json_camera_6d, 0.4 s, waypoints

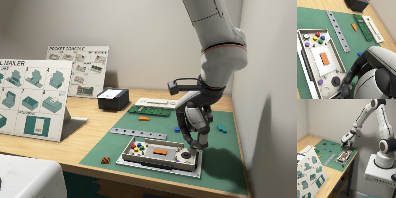R 132 135 591, 15 97 21, -28 -17 94, 0, tips 24 52 155, 26 80 157, 9 63 90, -14 60 80, -31 60 73. Base. Camera 1199, -4 -93 -36
{"arm": {"position": [0.132, 0.135, 0.591], "rotation": [-0.947, 0.201, -0.250, -0.285, -0.166, 0.944], "gripper": 0.000, "thumb": [0.024, 0.052, 0.155], "index": [0.026, 0.080, 0.157], "middle": [0.009, 0.063, 0.090], "ring": [-0.014, 0.060, 0.080], "little": [-0.031, 0.060, 0.073]}, "base": [0.000, 0.000, 0.000]}

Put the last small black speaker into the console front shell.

{"arm": {"position": [0.112, 0.164, 0.568], "rotation": [-0.911, 0.200, -0.361, -0.384, -0.087, 0.919], "gripper": 0.000, "thumb": [0.025, 0.060, 0.152], "index": [0.027, 0.073, 0.153], "middle": [0.009, 0.064, 0.090], "ring": [-0.015, 0.061, 0.080], "little": [-0.030, 0.059, 0.073]}, "base": [0.000, 0.000, 0.000]}
